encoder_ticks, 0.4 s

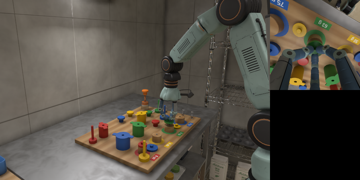R joints 14 7 115 4 48 -107, 382 -97 91, 0 0 -100, 0 100 0, 9, tips 0 -12 146, 10 6 146, -12 6 146. Torso joints 160. Base. Camera -92 721 477, 62 -74 -26, -76 -64 0
2209,2132,3352,2093,2589,834,9,0,-12,146,10,6,146,-12,6,146,160,0,0,2048

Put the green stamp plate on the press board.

2208,2137,3356,2089,2581,837,0,0,-7,144,4,3,143,-6,3,143,160,0,0,2048
